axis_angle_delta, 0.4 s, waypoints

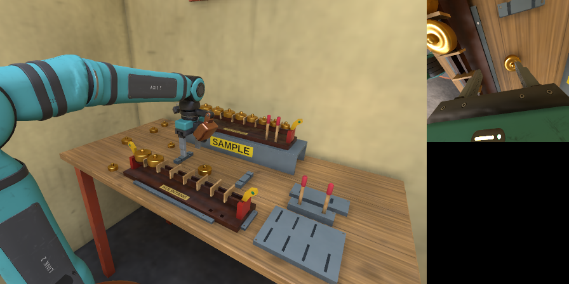R 475 227 111, -1 0 -100, 91 41 -1, 72. Base. Camera 147 -459 479, 48 78 -41, 85 -52 1

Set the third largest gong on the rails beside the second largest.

position: 5.0 -1.5 -5.3; rotation: -0.24 -0.97 0.00 0.7
base: 0.0 0.0 0.0
